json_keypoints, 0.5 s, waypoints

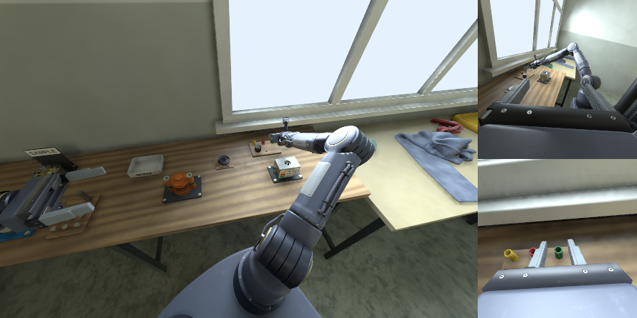R 549 -658 79, 78 -33 -53, -39 -92 0, 41. L 403 116 362, -20 -98 -7, -97 19 12, 110. Base. Camera 39 -47 675, 57 -39 -72, -57 -82 0
{"right": {"points": [455.7, -619.0, 142.6, 561.1, -630.1, 78.8, 537.8, -686.0, 78.7]}, "left": {"points": [426.8, 233.1, 370.2, 339.3, 128.3, 369.7, 465.9, 103.4, 353.6]}, "base": [0.0, 0.0, 0.000]}

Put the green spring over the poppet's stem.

{"right": {"points": [461.6, -622.2, 108.8, 567.1, -633.6, 45.2, 543.7, -689.4, 45.0]}, "left": {"points": [426.9, 233.3, 370.0, 339.4, 128.5, 369.7, 465.9, 103.5, 353.6]}}
